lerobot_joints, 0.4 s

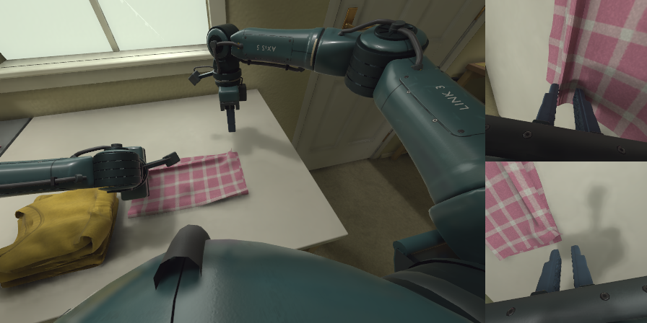R joints 98 16 -100 65 -74 91 -34, 540 -93 888, -14 0 -99, 98 -16 -13, 16. L joints 88 42 -106 125 40 -87 1, 466 170 828, 61 18 -77, -79 6 -61, 22. Torso joints 300. Base. Head -14 48. Camera 105 -19 1226, 64 -16 -75, -24 -97 0
{"right_j1.pos": 97.8, "right_j2.pos": 16.5, "right_j3.pos": -100.5, "right_j4.pos": 64.7, "right_j5.pos": -74.1, "right_j6.pos": 91.4, "right_j7.pos": -33.9, "right_grip.pos": 15, "left_j1.pos": 88.3, "left_j2.pos": 41.7, "left_j3.pos": -106.3, "left_j4.pos": 125.1, "left_j5.pos": 40.1, "left_j6.pos": -86.7, "left_j7.pos": 1.0, "left_grip.pos": 20, "t1.pos": 300.2, "forward.pos": 0.0, "left.pos": 0.0, "turn_left.pos": 0.0, "pan.pos": -13.8, "tilt.pos": 48.5}

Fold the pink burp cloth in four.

{"right_j1.pos": 97.8, "right_j2.pos": 16.5, "right_j3.pos": -100.5, "right_j4.pos": 64.7, "right_j5.pos": -74.1, "right_j6.pos": 91.4, "right_j7.pos": -33.9, "right_grip.pos": 15, "left_j1.pos": 89.1, "left_j2.pos": 42.3, "left_j3.pos": -105.2, "left_j4.pos": 124.7, "left_j5.pos": 43.1, "left_j6.pos": -86.0, "left_j7.pos": -0.6, "left_grip.pos": 20, "t1.pos": 300.2, "forward.pos": 0.0, "left.pos": 0.0, "turn_left.pos": 0.0, "pan.pos": -13.8, "tilt.pos": 48.5}
